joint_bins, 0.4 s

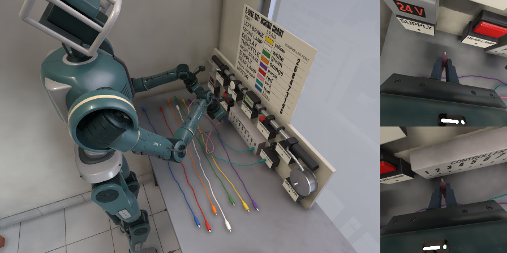R joints 37 -6 -44 69 -3 -76 45, 584 21 62, 57 0 -82, 1 -100 1, 12. L joints 20 19 -19 99 13 -78 21, 556 229 79, 57 1 -82, 0 -100 -1, 11. Torso joints 508. Base. Camera 89 -765 908, 26 67 -70, 93 -36 0

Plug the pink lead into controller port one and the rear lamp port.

132 116 125 109 121 136 135 1 128 128 128 128 128 128 128 0 128 128 128 128
